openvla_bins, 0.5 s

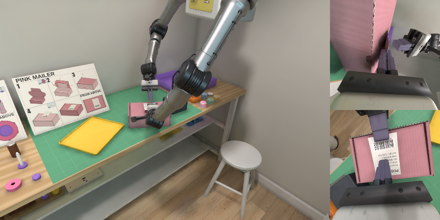R -84 -66 1158, 7 99 -12, -99 5 -15, 0. L -72 -2 1099, -15 -28 95, -1 -96 -28, 0. Base. Camera 664, 3 -86 -51

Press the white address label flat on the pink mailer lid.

128 144 137 128 128 128 0 128 129 128 128 128 128 23 128 128 128
